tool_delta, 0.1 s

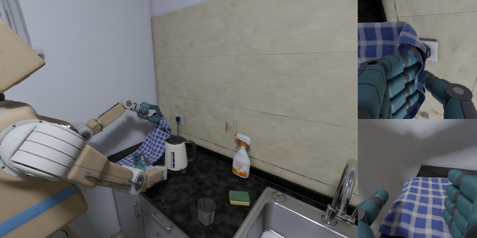R -344 660 953, -84 17 51, 51 -1 86, 108, tips 0 -69 181, 43 65 184, 14 65 184, -14 65 184, -43 65 184. L -168 418 1245, 72 50 49, 41 -87 29, 0, tips 0 13 181, 43 -9 184, 14 -9 184, -14 -9 184, -43 -9 184. Camera 1515, -1 34 94, 100 3 0

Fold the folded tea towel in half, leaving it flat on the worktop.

R497517501494499503501t500499500i500501500m500501500r500501500l500500499 L503509512500502499500t500471485i500513494m500513494r500513494l500512494
